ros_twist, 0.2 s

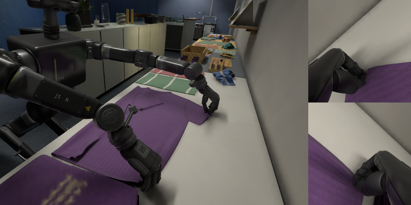R 655 -289 816, 3 0 -100, 100 0 3, 0, tips 15 39 125, 21 52 126, 4 50 126, -13 47 122, -27 49 109. L 786 192 816, 2 0 -100, -100 1 -2, 0, tips 13 -39 125, 22 -49 125, 5 -49 125, -12 -47 122, -28 -49 109. Base. Camera 769 -609 1249, -29 84 -47, 94 35 5

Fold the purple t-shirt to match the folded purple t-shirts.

right_twist: {linear: {x: -0.002, y: -0.001, z: 0.005}, angular: {x: 0.00, y: 0.00, z: 0.00}}
right_gripper: {position: 0.000}
right_thumb: {thumb_x: 0.000, thumb_y: 0.000, thumb_z: 0.000}
right_index: {index_x: 0.000, index_y: 0.000, index_z: 0.000}
right_middle: {middle_x: 0.000, middle_y: 0.000, middle_z: 0.000}
right_ring: {ring_x: 0.000, ring_y: 0.000, ring_z: 0.000}
right_little: {little_x: 0.000, little_y: 0.000, little_z: 0.000}
left_twist: {linear: {x: 0.000, y: -0.001, z: 0.010}, angular: {x: 0.00, y: -0.03, z: 0.00}}
left_gripper: {position: 0.000}
left_thumb: {thumb_x: 0.000, thumb_y: 0.000, thumb_z: 0.000}
left_index: {index_x: 0.000, index_y: 0.000, index_z: 0.000}
left_middle: {middle_x: 0.000, middle_y: 0.000, middle_z: 0.000}
left_ring: {ring_x: 0.000, ring_y: 0.000, ring_z: 0.000}
left_little: {little_x: 0.000, little_y: 0.000, little_z: 0.000}
cmd_vel: {linear: {x: 0.000, y: 0.000}, angular: {z: 0.00}}
